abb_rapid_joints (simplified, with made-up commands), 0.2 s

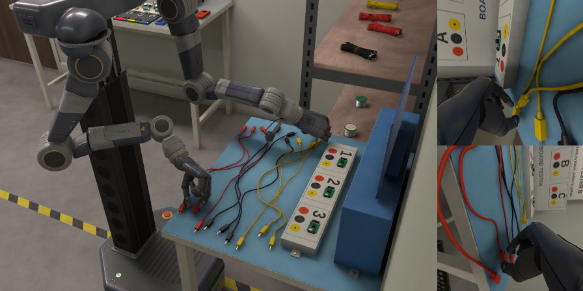R joints -38 -26 -2 115 -51 -68 18, 340 -199 20, 20 -64 -75, 95 30 -1, 9, tips 15 30 124, 15 63 126, 7 44 74, -10 40 66, -21 39 60. L joints 0 14 -11 81 -36 -56 -6, 566 255 18, 15 65 -74, -97 23 0, 8, tips 15 -30 124, 15 -63 126, 7 -44 75, -10 -40 66, -22 -39 60. Torso joints 613. Base. Camera 850 -964 896, -39 70 -59, 89 45 -5
T_ROB_R: MoveAbsJ [-37.9,-26.3,-1.7,114.8,-51.4,-68.1,18.3], v10, fine, tool0;
T_ROB_R: g_MoveTo 8.8;
T_ROB_R: Set_thumb [14.7,29.8,124.3];
T_ROB_R: Set_index [15.1,63.5,125.5];
T_ROB_R: Set_middle [6.5,43.8,74.4];
T_ROB_R: Set_ring [-9.8,40.0,66.1];
T_ROB_R: Set_little [-21.5,39.0,59.8];
T_ROB_L: MoveAbsJ [0.0,14.1,-11.1,81.2,-35.7,-55.6,-6.1], v10, fine, tool0;
T_ROB_L: g_MoveTo 8.2;
T_ROB_L: Set_thumb [14.9,-30.3,124.1];
T_ROB_L: Set_index [15.1,-63.3,125.6];
T_ROB_L: Set_middle [6.5,-43.7,74.6];
T_ROB_L: Set_ring [-9.8,-40.1,65.9];
T_ROB_L: Set_little [-21.7,-39.0,59.5];
Set_torso [612.5];
Set_base [0.0,0.0,0.0];

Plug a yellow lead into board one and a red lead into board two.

T_ROB_R: MoveAbsJ [-37.9,-26.4,-1.8,113.6,-51.9,-67.2,19.5], v40, fine, tool0;
T_ROB_R: g_MoveTo 9.2;
T_ROB_R: Set_thumb [14.7,29.1,124.2];
T_ROB_R: Set_index [14.7,64.0,125.6];
T_ROB_R: Set_middle [6.5,43.7,74.4];
T_ROB_R: Set_ring [-9.9,40.0,65.3];
T_ROB_R: Set_little [-20.9,38.8,59.3];
T_ROB_L: MoveAbsJ [0.0,13.8,-11.0,80.2,-36.2,-54.5,-5.2], v40, fine, tool0;
T_ROB_L: g_MoveTo 8.4;
T_ROB_L: Set_thumb [14.8,-30.4,124.1];
T_ROB_L: Set_index [15.4,-63.1,125.2];
T_ROB_L: Set_middle [6.5,-44.1,74.3];
T_ROB_L: Set_ring [-9.8,-40.1,66.3];
T_ROB_L: Set_little [-21.0,-39.0,59.3];
Set_base [-0.2,0.1,0.0];
